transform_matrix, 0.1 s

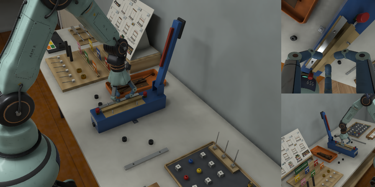R 391 68 109, 0 -10 -99, 11 -99 10, 34, tips 0 -24 133, 22 12 133, -22 13 133. Base. Camera 13 -769 863, 39 68 -62, 87 -49 0
matrix: 0.994 0.109 -0.002 0.391 0.109 -0.989 -0.102 0.068 -0.013 0.101 -0.995 0.109; gripper: 0.034; thumb: 0.000 -0.024 0.133; index: 0.022 0.012 0.133; middle: -0.022 0.013 0.133
base: 0.000 0.000 0.000

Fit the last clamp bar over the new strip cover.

matrix: 0.888 0.459 0.003 0.388 0.458 -0.886 -0.077 0.022 -0.033 0.070 -0.997 0.118; gripper: 0.035; thumb: 0.000 -0.025 0.133; index: 0.022 0.013 0.133; middle: -0.023 0.013 0.133
